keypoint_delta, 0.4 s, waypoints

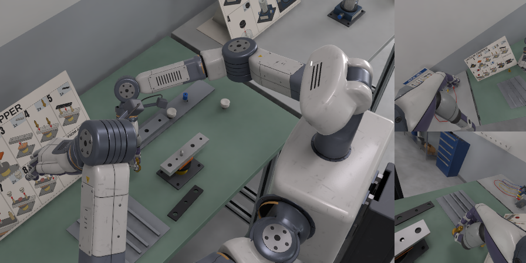R -92 1338 994, 20 98 -4, -22 0 -97, 1, tips 14 34 124, 16 56 126, 6 44 68, -9 40 60, -20 39 54. L -178 887 619, 0 100 0, 87 0 -49, 96, tips 15 12 123, 21 -106 124, 4 -106 125, -13 -107 122, -28 -104 102. Base. Camera 1435, 5 76 64, 100 -6 0

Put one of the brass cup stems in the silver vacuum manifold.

R582470516500499496504499505t501511497i502489496m500500497r499500497l500500498 L501500501500499499500499499 B500500500
